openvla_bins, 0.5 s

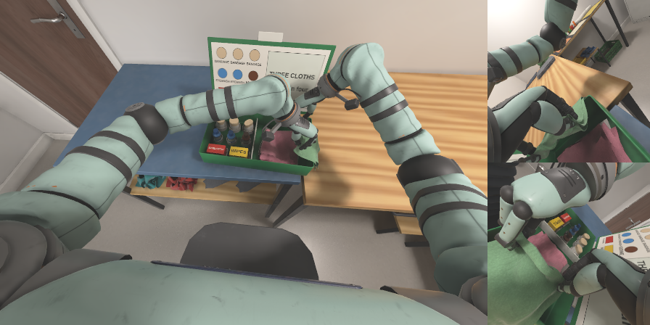R 187 -142 540, 11 48 87, -98 -8 17, 0, tips 12 31 105, 18 42 105, 4 43 107. L 171 -49 492, 11 47 87, -98 -7 16, 0, tips 6 -38 102, 17 -42 104, 5 -49 106. Base. Head 6 54. Camera 1342, -1 -47 -88

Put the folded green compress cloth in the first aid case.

99 135 151 126 136 124 0 128 128 128 128 128 128 128 128 128 99 135 151 127 138 124 0 128 128 128 128 128 128 128 128 128 128 128 128 128 128
